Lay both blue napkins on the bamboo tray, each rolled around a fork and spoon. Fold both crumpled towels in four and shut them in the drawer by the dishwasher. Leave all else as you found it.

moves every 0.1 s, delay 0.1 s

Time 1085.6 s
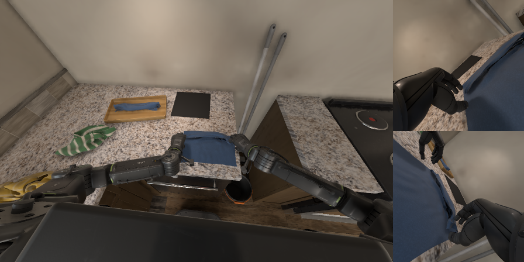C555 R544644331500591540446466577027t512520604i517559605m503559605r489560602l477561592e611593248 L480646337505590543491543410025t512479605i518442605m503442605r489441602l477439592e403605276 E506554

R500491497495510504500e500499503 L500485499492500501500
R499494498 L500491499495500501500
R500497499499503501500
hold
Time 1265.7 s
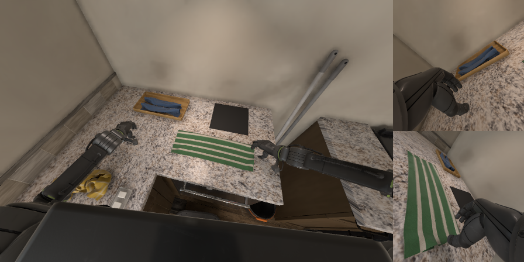C555 R573651323493599513453485587038t512514604i518565605m503565605r490565602l477567592e622565249 L417636345497596529510529405034t512484604i518437605m503437605r489437602l477435592e387601242 E506554

R511500487500502500500 B503501510
R507500490500502500500 B502501507
hold
hold
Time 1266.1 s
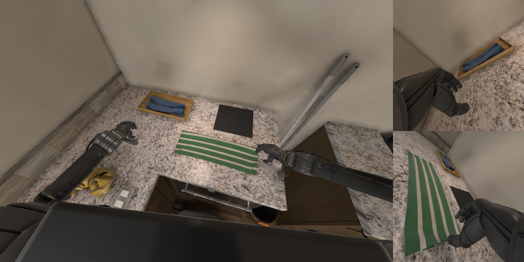C555 R577651319493599513456485589038t512514604i518565605m503565605r490565602l477567592e624565244 L417636345497596529510529405034t512484604i518437605m503437605r489437602l477435592e387601242 E506554

hold
hold
R500499499
L500502499
Re501502499 L500505499e500506500
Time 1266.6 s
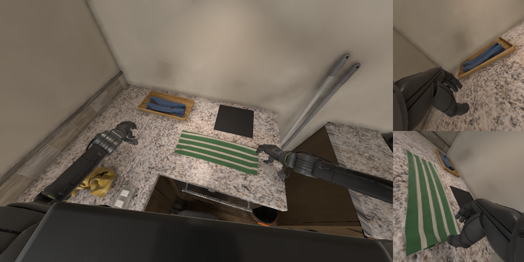C555 R578651318493599513457485589038t512514604i518565605m503565605r490565602l477567592e624565244 L417636345497596529510529405034t512484604i518437605m503437605r489437602l477435592e387601242 E506554

Re502504498 L499511499e500512501
R500499499e503506496 L499516499e499517501
Re503508495 L500519499e500521501
Re503510493 L500521499e500523501
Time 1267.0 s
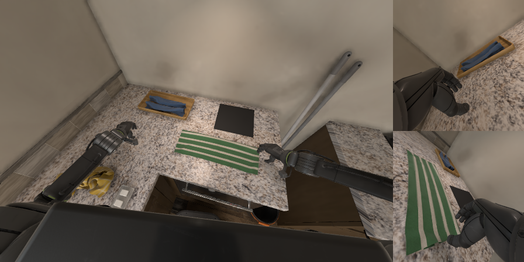C555 R578648318493599514457485589038t512514604i518565605m503565605r490565602l477567592e624563243 L417636345497596529510529405034t512484604i518437605m503437605r489437602l477435592e387601242 E506554

Re503512492 L500523499e500524500
R499500499e502513492 L500523499e500523500
Re502512493 L500521499e500521500
R499500499e501511494 L500517499e500518500
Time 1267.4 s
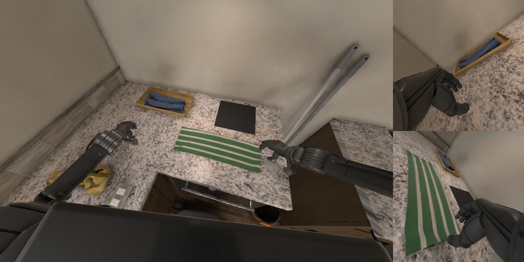C555 R578640318494599514457485589038t512514604i518565605m503565605r490565602l477567592e625558240 L417636345497596529510529405034t512484604i518437605m503437605r489437602l477435592e387601242 E506554

Re501509495 L499512499e500514500
L499507499e500508500
hold
hold
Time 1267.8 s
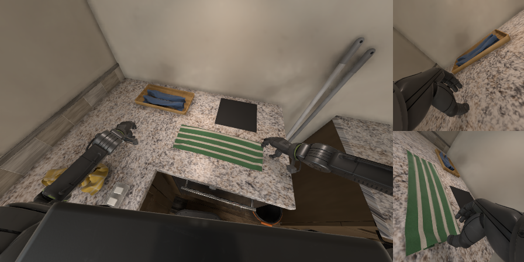C555 R578635318493599513457485589038t512514604i518565605m503565605r490565602l477567592e626557238 L417636345497596529510529405034t512484604i518437605m503437605r489437602l477435592e387601242 E506554

hold
R500502499499496500500
R500503500499492499500
R500504501498487499500
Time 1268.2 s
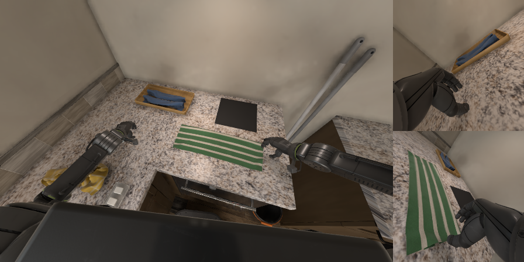C555 R578635318493599513455486588038t512514604i518565605m503565605r490565602l477567592e626557238 L417636345497596529510529405034t512484604i518437605m503437605r489437602l477435592e387601242 E506554

R500506502498483498500
R501507503498480498500
R501509503498479498500
R500510503498478498500
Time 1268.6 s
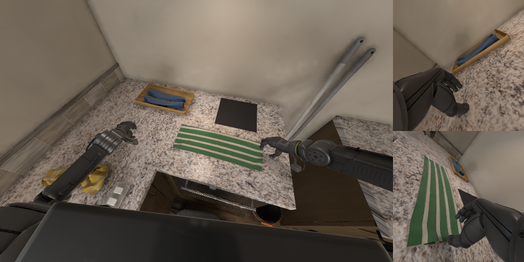C555 R578637319493599509439489578038t512514604i518565605m503565605r490565602l477567592e625555243 L417636345497596529510529405034t512484604i518437605m503437605r489437602l477435592e387601242 E506554

R499511503498478498500
R498513502498478498500
R499514502498478497500
R499515502498478497500
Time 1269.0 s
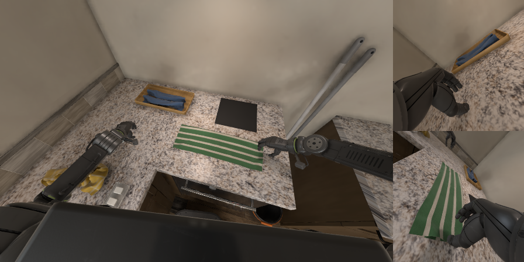C555 R578642320494600504421492561038t512514604i518565605m503565605r490565602l477567592e624557249 L417636345497596529510529405034t512484604i518437605m503437605r489437602l477435592e387601242 E506554

R499517502498479497500
R499517502499481497500
R499517502499483497500
R500514502499486497500
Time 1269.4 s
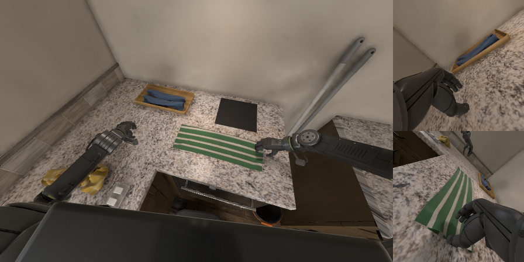C555 R578647321497600501409496540038t512514604i518565605m503565605r490565602l477567592e621561255 L417636345497596529510529405034t512484604i518437605m503437605r489437602l477435592e387601242 E506554

R499512500499490497500
R500506500500494498500
R500503499
hold
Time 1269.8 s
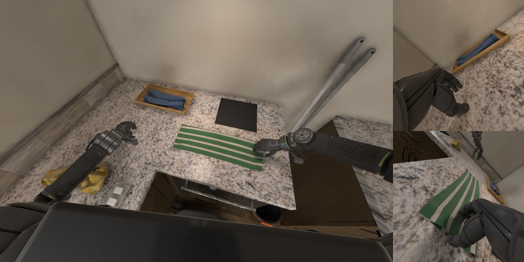C555 R578651321499600500404499530038t512514604i518565605m503565605r490565602l477567592e619564260 L417636345497596529510529405034t512484604i518437605m503437605r489437602l477435592e387601242 E506554

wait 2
R499503502
R498506504500500499500
R498507503
hold
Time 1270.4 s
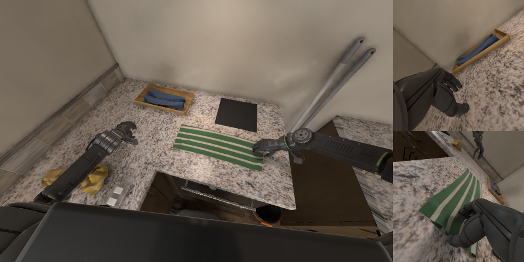C555 R578652322499600500404499529038t512514604i518565605m503565605r490565602l477567592e619565261 L417636345497596529510529405034t512484604i518437605m503437605r489437602l477435592e387601242 E506554

hold
R500499499
hold
hold
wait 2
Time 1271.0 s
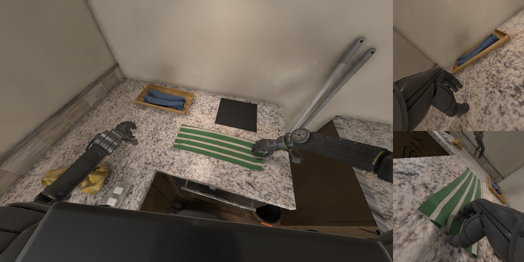C555 R577653323500600500404500529038t512514604i518565605m503565605r490565602l477567592e618565261 L417636345497596529510529405034t512484604i518437605m503437605r489437602l477435592e387601242 E506554

R499499500
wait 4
R500500499
R500501499
R500502499
R500502499
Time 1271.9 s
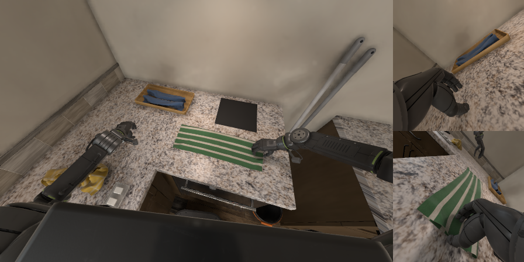C555 R577653323500600500404500529038t512514604i518565605m503565605r490565602l477567592e618566262 L417636345497596529510529405034t512484604i518437605m503437605r489437602l477435592e387601242 E506554

R500502499
R500503499
hold
R500502499
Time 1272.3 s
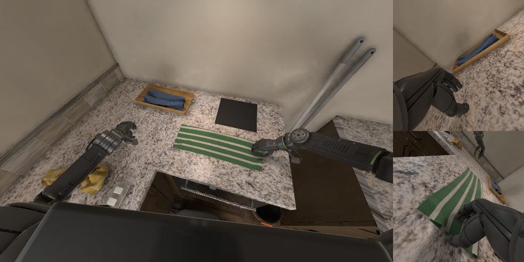C555 R577654323500600500404500529038t512514604i518564605m503564605r490565602l477567592e618566262 L417636345497596529510529405034t512484604i518437605m503437605r489437602l477435592e387601242 E506554

Ri500501500
R500501499
Rm500501501
hold
Ri500502501m500502501
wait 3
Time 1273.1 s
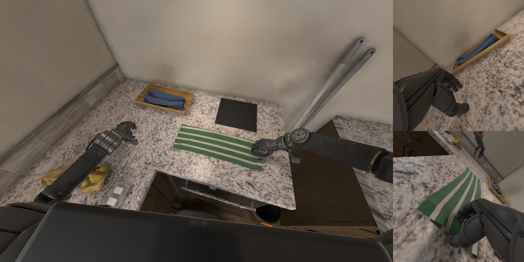C555 R577654323500600500404500529038t512514604i518565606m503565605r490565602l477567592e618566262 L417636345497596529510529405034t512484604i518437605m503437605r489437602l477435592e387601242 E506554

hold
Rt500501500i500499500m500499500r500499500l500499500
R499502499
Rt500503500i500498500r500495500l500495500
R499502499500500500500t501513498i500493499m500497499r500494500l500494500
R499502499t502525493i500487497m500493498l500494500
R499501499t504534487i499480495m500490498r500496500l500496500
